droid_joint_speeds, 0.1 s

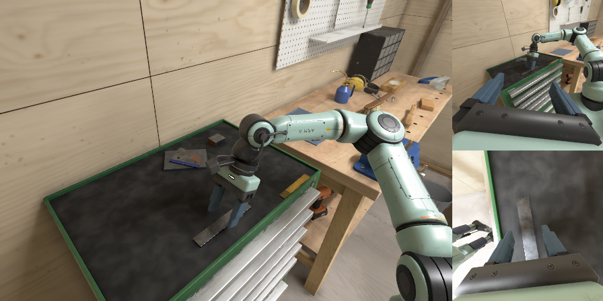R joints 97 49 105 105 126 -70 -34, 353 -369 998, 30 29 -91, 71 -71 1, 58. L joints -9 -12 -18 126 61 76 42, 277 89 1197, 16 -97 -16, -94 -10 -32, 94. Torso joints 333. Camera 363 56 1495, -2 -81 -58, -100 0 4

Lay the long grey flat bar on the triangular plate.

[0.04, 0.05, -0.06, 0.15, -0.08, 0.12, 0.05, 0.39, 0.00, 0.00, 0.00, 0.00, 0.00, 0.00, 0.00, 0.00, 0.000]
